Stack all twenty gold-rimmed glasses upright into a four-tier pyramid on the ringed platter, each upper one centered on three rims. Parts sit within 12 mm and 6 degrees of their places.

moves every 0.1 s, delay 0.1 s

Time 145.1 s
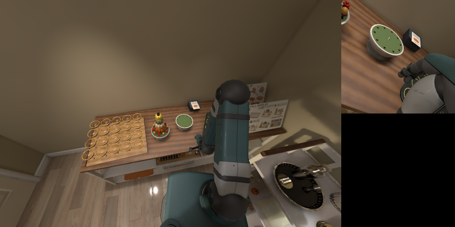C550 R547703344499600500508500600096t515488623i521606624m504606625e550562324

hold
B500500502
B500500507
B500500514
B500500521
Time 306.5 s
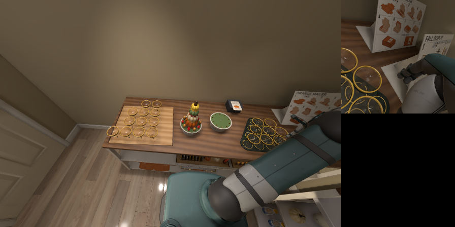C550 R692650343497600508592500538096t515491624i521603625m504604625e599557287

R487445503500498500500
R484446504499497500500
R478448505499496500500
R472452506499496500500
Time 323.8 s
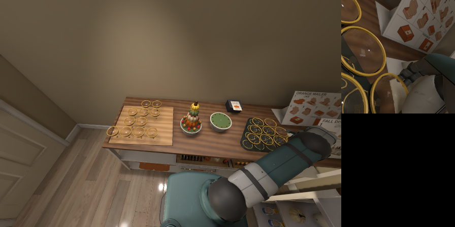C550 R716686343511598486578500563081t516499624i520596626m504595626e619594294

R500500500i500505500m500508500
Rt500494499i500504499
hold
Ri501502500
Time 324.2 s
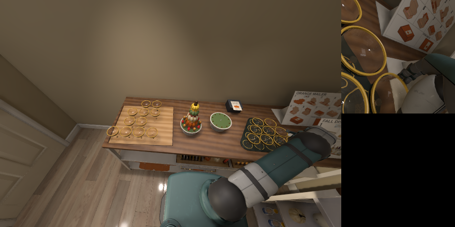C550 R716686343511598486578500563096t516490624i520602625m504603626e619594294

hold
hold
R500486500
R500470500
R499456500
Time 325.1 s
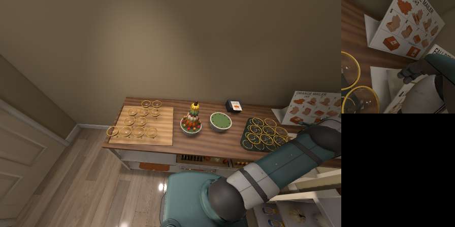C550 R716657343511598486578500563096t516490624i521603625m504603626e614579291

R500444500
R500444500
R501444500
R501444500
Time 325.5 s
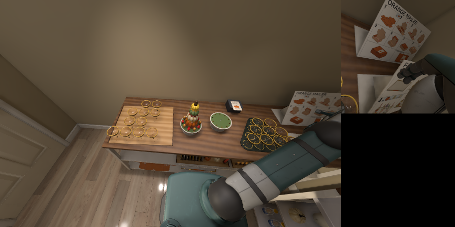C550 R716632343511598486578500563096t516490624i521603625m504603626e611572290

R499444500
R494446500
R487449502501500500500
R472462506503501501500
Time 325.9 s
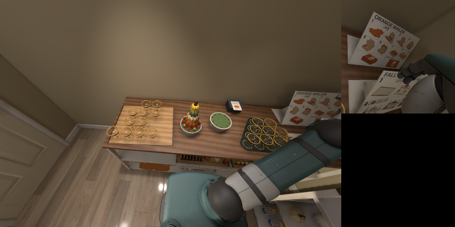C550 R713609343511599487578500563096t516490624i521603625m504603626e609569289

R456476508504501501500
R447488509504500501500
R445496510504500502500
R445501511504499502500
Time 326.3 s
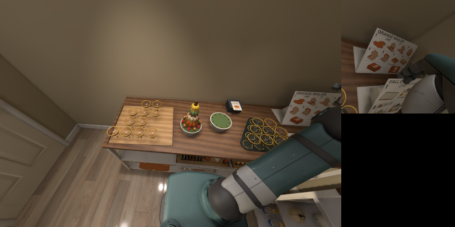C550 R693602347509599493578497562096t516490624i521603625m504603626e591549285

R445501511504499502500
R443500511504499503500
R444500511503498503500
R445501511503498503500
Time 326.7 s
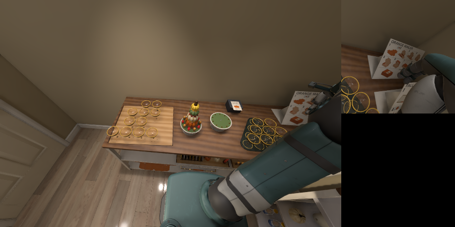C550 R669602351507600499577495564096t516490624i521603625m504603626e575538279

R444500511503498503500
R444500511503497503500
R444500511503496503500
R444500511503496503500
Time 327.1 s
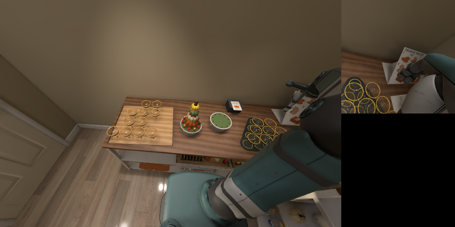C550 R645603355504600504574495567096t516490624i521603625m504603626e561532272

R444500510503495503500
R444500510503495503500
R444500511503494503500
R444500510503494503500
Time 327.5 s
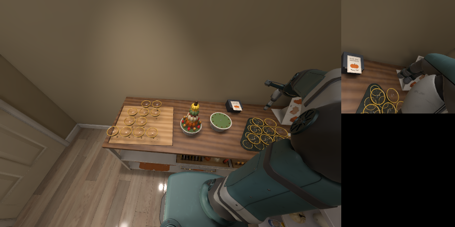C550 R621603358500600509569494572096t516490624i521603625m504603626e550530264

R443499510503493503500
R442499510502493504500
R443500509502492504500
R443500508502492503500
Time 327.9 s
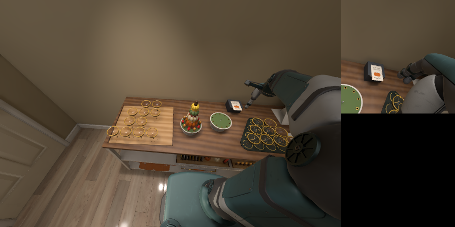C550 R597603361494599512561494579096t516490624i521603625m504603626e544530255

R442499508502491504500
R441499507502491504500
R441500507502490504500
R441500506502490504500
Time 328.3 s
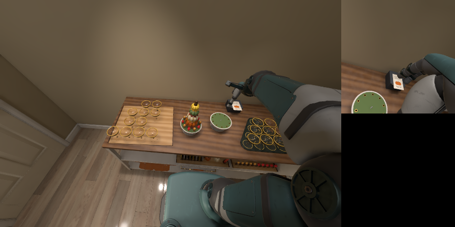C550 R573603363488598514550494586096t516490624i521603625m504603626e542530248

R441500505501490504500
R441500504501489504500
R441499503501489504500
R441499503501489505500
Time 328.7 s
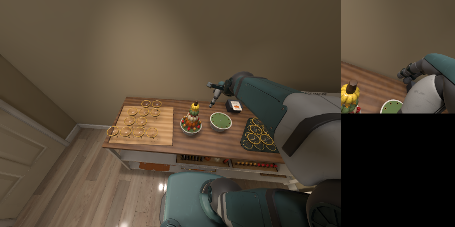C550 R549603364481597514537494593096t516490624i521603625m504603626e543531244

R440499502501489505500
R440500501501489505500
R440500500500489505500
R440500499500490505500
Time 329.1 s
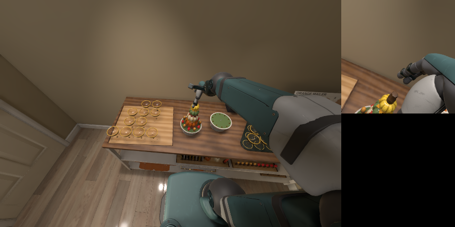C550 R525603364473596511522495597096t516490624i521603625m504603626e546530245

R440499499500490505500
R440499498500490505500
R440500497499490505500
R440500497499491505500
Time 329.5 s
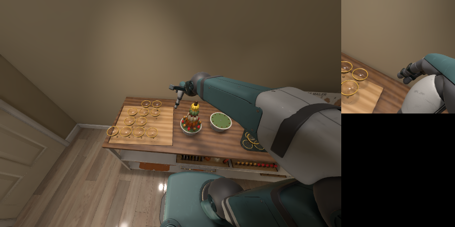C550 R500603363466594506508497600096t516490624i521603625m504603626e547530251

R441500497499492505500
R441500496499492505500
R442503495499493505500
R448516496499494505500
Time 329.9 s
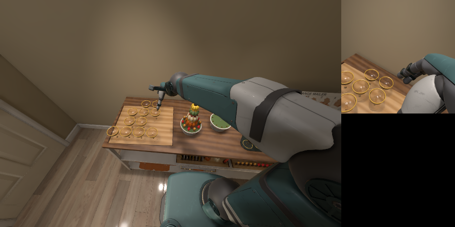C550 R477603360460592500497499600096t516490624i521603625m504603626e544530259

R457531497499495504500
R473545498
R487553499
R495556500500500501500
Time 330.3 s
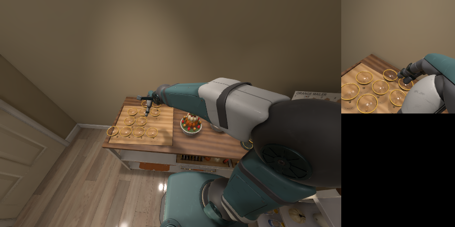C550 R465621359457590497492500600096t516490624i521603625m504603626e536531270

R498556500
R500556500
R501556500
R501556500
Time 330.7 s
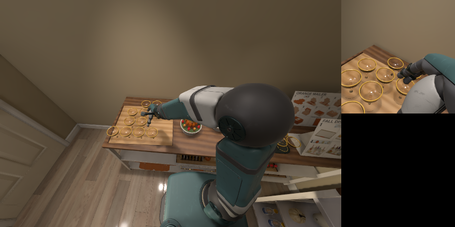C550 R464645359456590497492500600096t516490624i521603625m504603626e527535283

R500556501
R500556500
R501552500
R501542500
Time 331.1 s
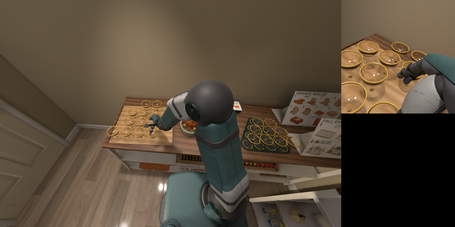C550 R464669359456590496492500600096t516490624i521603625m504603626e516546298

R501530500
R501516500
hold
hold
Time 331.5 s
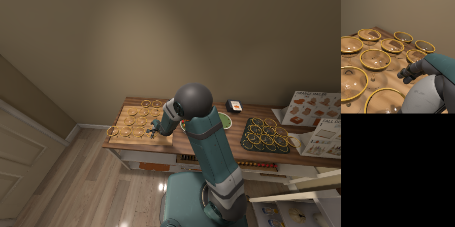C550 R464677359456590497492500600096t516490624i521603625m504603626e513551304

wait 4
R500500501
hold
hold
hold
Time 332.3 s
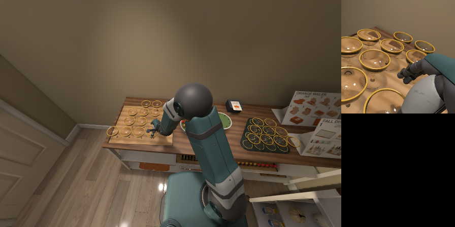C550 R464677359456590497492500600096t516490624i521603625m504603626e513551304

R501509500
R501518500
R500521500
R500518500
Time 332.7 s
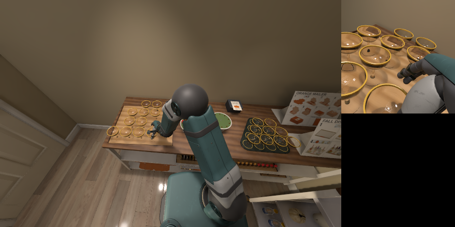C550 R464683359456590497492500600096t516490624i521603625m504603626e510555307

R501511499
hold
R500500500
hold
Rt499508501i500494501m500496500
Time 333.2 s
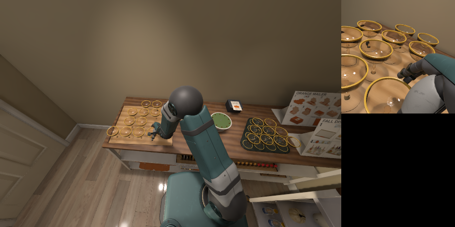C550 R464686359456590497492500600096t516490624i521603625m504603626e509557309

hold
Ri500495500m500496500
Rt500504500i500497499m500496500
Rt500504500i500497500m500496500
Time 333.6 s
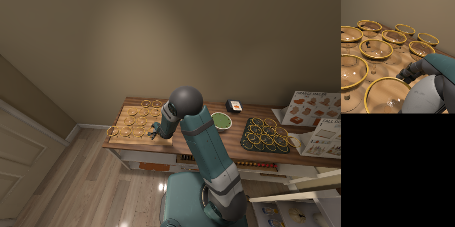C550 R464686359456590497492500600084t515498625i521596626m504599626e509557309

Ri500496500m500496500
Rt500504500i500495500m500495500
Rt500499500i500499500m500495500
Ri500502500m500495500
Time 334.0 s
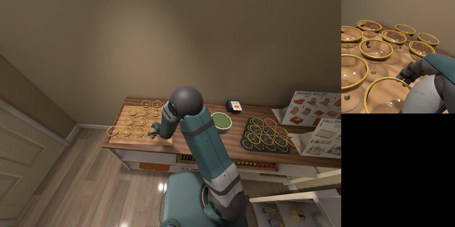C550 R464686359456590497492500600078t515501624i521593625m504593625e509557309

Rm500495500
Rm500495500
Rt500503500i500498500m500499500
Rt500511501i500493501m500498500
Rt501518501i499489501m500496500
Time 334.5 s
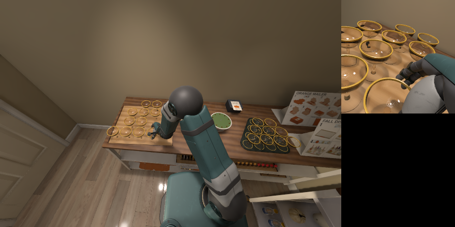C550 R464686359456590497492500600077t515500624i521593626m504590626e509557309

Rt501519500i499489501m500494499
Rt501518500i499489500m500492499
Ri500488500
Rt500517500
hold
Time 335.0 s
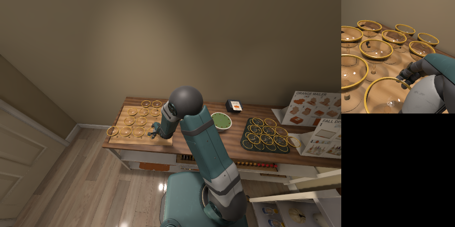C550 R464686359456590497492500600073t515502625i521592626m504590625e509557309

R500497500
R501486501
R501472501
R503458504500501500500
R505449508500502500500
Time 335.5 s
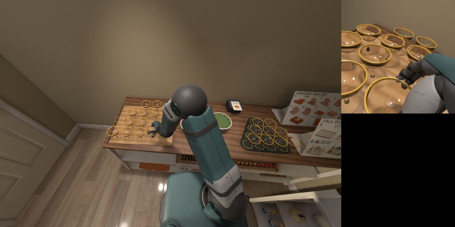C550 R465678360456590497492500600073t515502625i521592626m504590625e514550303

R508448515500503500500
R511451522500504500500
R515458531500506500500
R519466538500507500500
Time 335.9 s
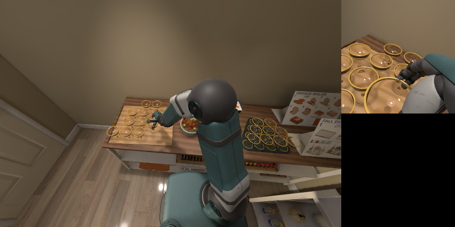C550 R468656368456590499498500600073t515502625i521592626m504590625e524540293

R522477543500508500500
R525487547500509500500
R526494549500509500500
R527497550500508500500
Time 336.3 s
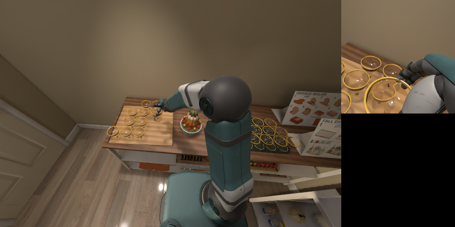C550 R477648387456590504510500599073t515502625i521592626m504590625e527542298

R527498550501508500500
R527498550501507500500
R529499549501507500500
R531499548500507500500
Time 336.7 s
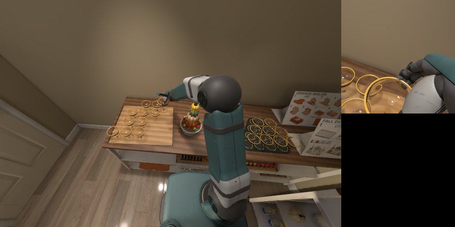C550 R488647408457590509521500598073t515502625i521592626m504590625e529549309

R533498546500507500500
R535498544501507500500
R539498541501508500500
R542498538501508500500
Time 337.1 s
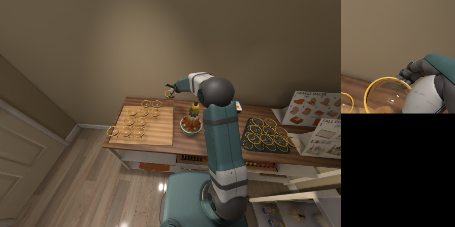C550 R503646430459590514533501594073t515502625i521592626m504590625e533557319

R546498533501508500500
R548498529501508500500
R550497525501508500500
R552497521500508500500
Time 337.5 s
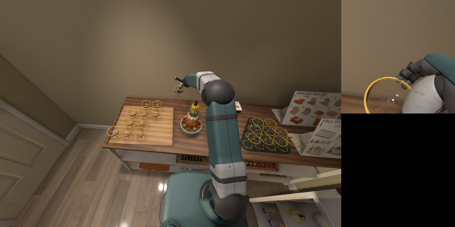C550 R520646443460590518543500590073t515502625i521592626m504590625e540564326

R554497516500508500500
R556498512501508500500
R557497507501508500500
R556497503500508500500
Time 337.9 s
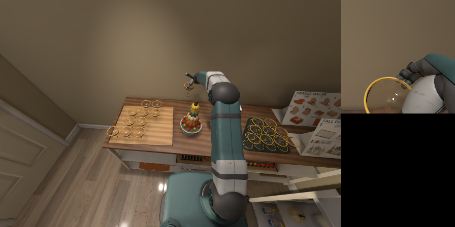C550 R543645450463590523553500585073t515502625i521592626m504590625e548568329

R556497498500508500500
R556498495500508500500
R557498492500508500500
R556498490500508500500
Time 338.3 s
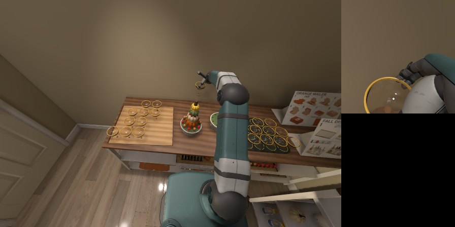C550 R567644449466590527563500577073t515502625i521592626m504590625e557568328

R555498488500508500500
R555497486500508500500
R554497483501508500500
R554498481501508500500
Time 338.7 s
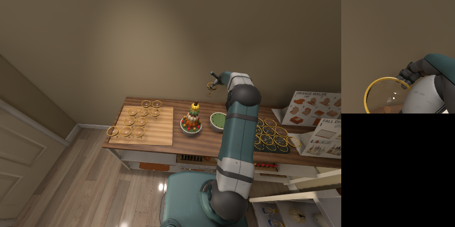C550 R591643444470590531573500569073t515502625i521592626m504590625e566567325

R553498480500508500500
R553499479500508500500
R552498477500508500500
R551498476500508500500
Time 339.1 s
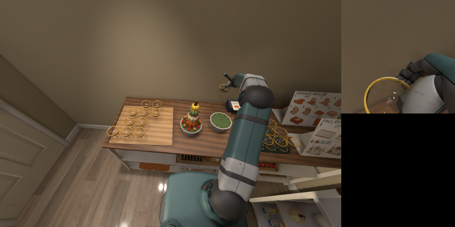C550 R616643435475590536582500558073t515502625i521592626m504590625e574566321

R551498476500508500500
R551498476500508500500
R551498475500508500500
R551498475500508500500
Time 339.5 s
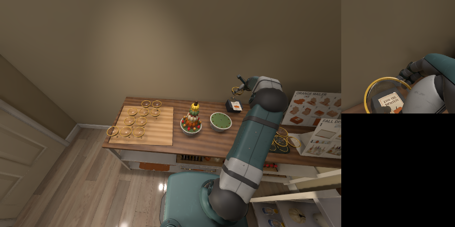C550 R635642426479590538587500549073t515502625i521592626m504590625e581566317

R551498475500508500500
R551498475500508500500
R551498475500508500500
R550499475500508500500
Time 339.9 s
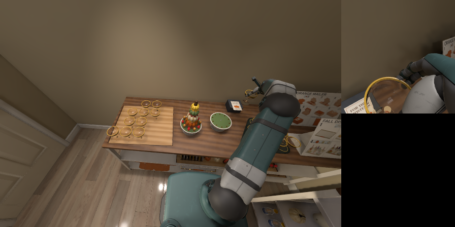C550 R657641416483590541593500538073t515502625i521592626m504590625e590570314

R550502476500508500500
R549506477500507500500
R543520479500506499500
R534534483500505499500
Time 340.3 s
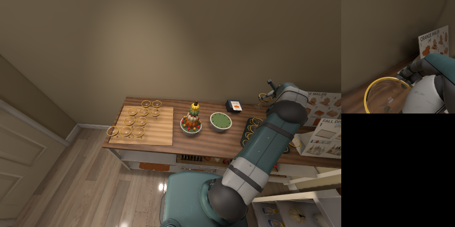C550 R678643407488590542596500527073t515502625i521592626m504590625e599578312

R523546488500504500500
R513551493
R506554497
R501552499
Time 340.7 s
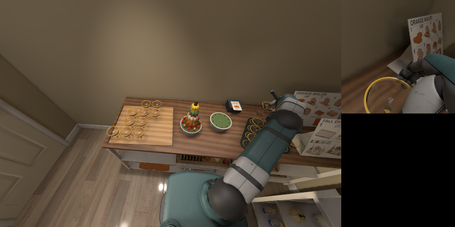C550 R687664403490590542597501523073t515502625i521592626m504590625e604591314

R500542499
R500529499
R500515499
hold
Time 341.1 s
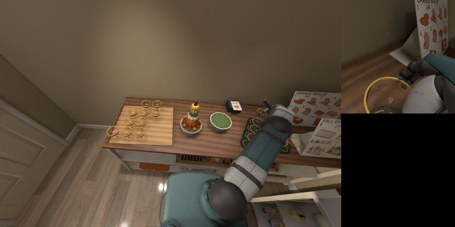C550 R687680402490590542597500523073t515502625i521592626m504590625e606600315

hold
hold
hold
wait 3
R500505500
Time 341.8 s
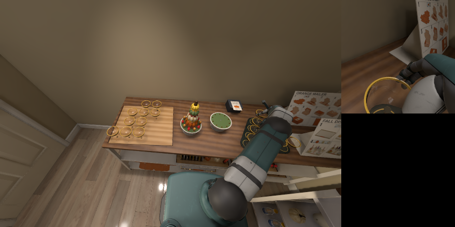C550 R687680402490590542597500523073t515502625i521592626m504590625e606599315

R500511500
R500514500
R500512500
R500507499
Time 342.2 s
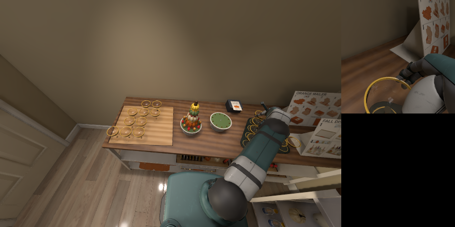C550 R687686402490590542597500523073t515502625i521592626m504590625e606603315

hold
Ri499489501m501493500
R500501500
Rt500513500i499492501m501495500
Rt500504500i500497500m500498500
Rt500499500i500501500m499501500
Rt500497500i500503500m499503500
Rt500495501i500505500m500505500
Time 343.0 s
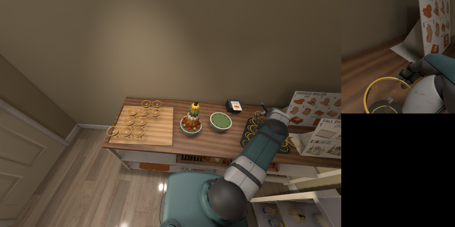C550 R687686402490590542597500523076t515500624i521593626m504590625e607604315

Rt500489499i500511499m500514500
Rt500492499i500508499m501512500
Rm500508500
hold
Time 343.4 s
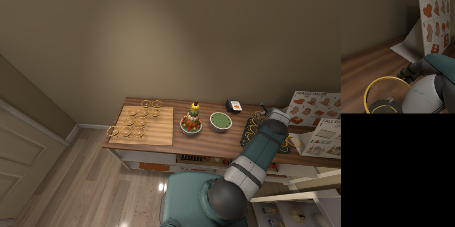C550 R687686402490590542597500523096t515491624i521603625m504603626e607604315

hold
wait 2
R500485500
R498470501
R488459502500498499500t501500500
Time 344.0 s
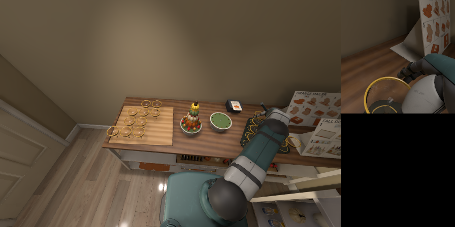C550 R687682402490590542597500523096t515490624i521603625m504604626e606599315

R476458504499496499500
R462465506497493499500
R452475508497491499500
R446482510497490499500
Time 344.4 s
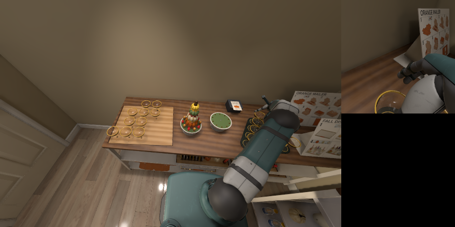C550 R675666404488591540595499530096t515491624i521603625m504604626e598580314

R445486510497489498500
R444487510497489498500
R444487510496489499500
R444487511496488499500
